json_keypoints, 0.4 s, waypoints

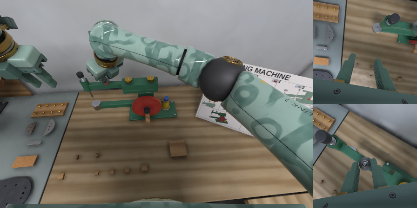R 531 198 252, 30 36 -88, 77 -64 0, 23. L 428 336 322, 21 0 -98, 0 -100 0, 37. Base. Head 0 52. Camera 129 0 604, 61 0 -79, 0 -100 0
{"right": {"points": [494.3, 154.9, 357.5, 514.1, 212.3, 251.7, 547.4, 184.4, 251.8]}, "left": {"points": [402.8, 336.4, 439.4, 427.5, 307.2, 322.1, 427.6, 364.6, 321.9]}, "base": [0.0, 0.0, 0.000], "head": [0.000, 0.909]}

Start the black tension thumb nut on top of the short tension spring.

{"right": {"points": [484.0, 120.2, 404.2, 503.6, 177.6, 298.4, 536.9, 149.7, 298.4]}, "left": {"points": [402.9, 336.4, 439.3, 427.6, 307.3, 322.0, 427.7, 364.7, 321.8]}}
